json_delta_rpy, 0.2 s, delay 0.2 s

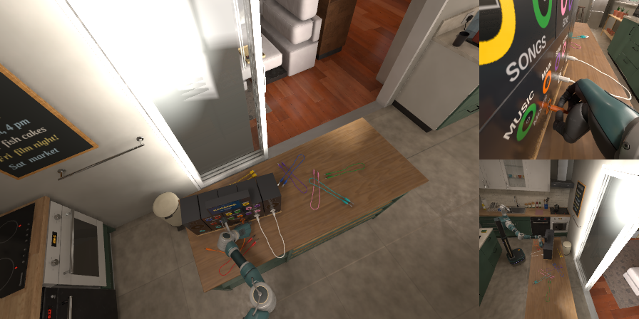R 436 -734 901, 38 -34 -86, -66 -75 0, 0, tips 15 36 106, 18 56 109, 6 45 63, -10 43 56, -22 42 51. Base. Camera 89 -542 2213, 41 -35 -84, -79 -59 -14

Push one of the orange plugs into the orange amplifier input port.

{"arm": {"position": {"x": -0.1, "y": -0.1, "z": -0.5}, "rotation": {"roll": -0.2, "pitch": 0.1, "yaw": 0.0}, "thumb": {"thumb_x": 0.0, "thumb_y": 1.0, "thumb_z": -1.8}}}
